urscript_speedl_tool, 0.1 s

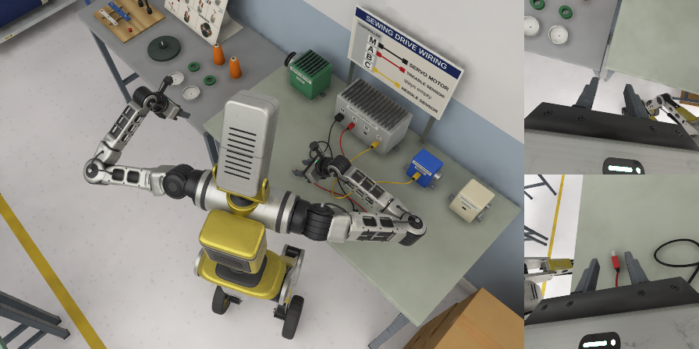R 70 1386 806, -56 72 41, 60 1 80, 46. L -366 1271 996, 37 85 38, 72 0 -70, 46. Base. Camera 1451, -5 87 49, 100 5 0

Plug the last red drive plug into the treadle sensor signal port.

speedl(in_tool([0.000, 0.000, 0.000, 0.00, 0.00, 0.00]), a=5) # right
rq_move(148) # right
speedl(in_tool([0.000, 0.000, 0.000, 0.00, 0.00, 0.00]), a=5) # left
rq_move(148) # left
set_base([0.000, 0.000, 0.00])
